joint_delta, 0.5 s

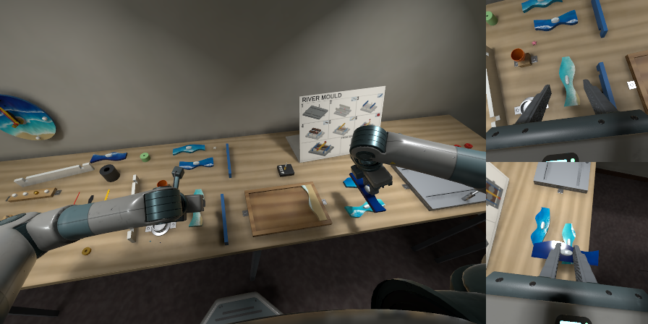R joints 49 71 -64 130 -125 113 143, 421 -502 149, 0 -50 -86, -100 0 0, 28. L joints 50 35 -80 136 -152 101 84, 486 115 92, 48 -4 -88, -8 -100 0, 75. Torso joints 828. Base. Camera 132 -14 700, 65 -10 -76, -16 -99 0

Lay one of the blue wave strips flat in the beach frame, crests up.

R500499500499500500500473 L494501496467490469485477 B500500500
